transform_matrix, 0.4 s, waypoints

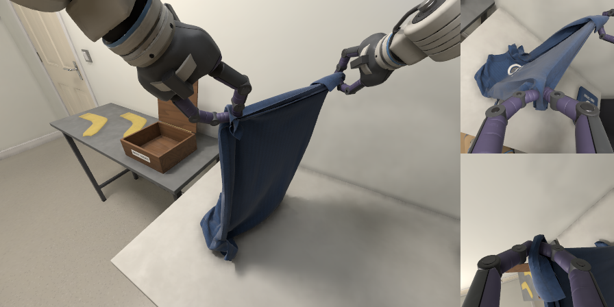R 582 -332 462, 87 -5 -50, -50 -10 -86, 0, tips 0 -10 144, 0 6 143. L 389 -36 462, 45 -52 -73, -14 -84 52, 0, tips 0 13 144, 0 -3 142. Base. Head -6 35. Camera 109 -11 590, 81 -8 -58, -10 -100 0
right matrix: 0.009 -0.500 0.866 0.582 -0.994 -0.096 -0.045 -0.332 0.106 -0.860 -0.498 0.462; gripper: 0.000; thumb: 0.000 -0.010 0.144; index: 0.000 0.006 0.143
left matrix: 0.882 -0.145 0.448 0.389 0.126 -0.845 -0.520 -0.036 0.454 0.515 -0.727 0.462; gripper: 0.000; thumb: 0.000 0.013 0.144; index: 0.000 -0.003 0.142
base: 0.000 0.000 0.000
head: -0.100 0.618

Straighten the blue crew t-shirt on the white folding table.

right matrix: 0.005 -0.571 0.821 0.547 -0.990 -0.116 -0.075 -0.358 0.138 -0.813 -0.566 0.418; thumb: 0.000 0.016 0.128; index: 0.000 -0.027 0.120
left matrix: 0.939 -0.064 0.338 0.351 0.128 -0.847 -0.516 -0.060 0.320 0.527 -0.787 0.417; thumb: 0.000 -0.014 0.129; index: 0.000 0.029 0.119
head: -0.099 0.616
